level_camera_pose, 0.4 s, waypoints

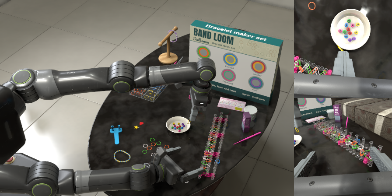R 109 1086 991, 79 26 56, 58 -1 -82, 110. L 139 1062 1182, -18 98 -7, -2 7 100, 0. Camera 1123, -2 63 77, 100 3 0
R527772498579526556558499418110 L535766546482598493498507600000

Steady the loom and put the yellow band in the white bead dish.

R527772498579526556558500418110 L532769547476597495496505600003
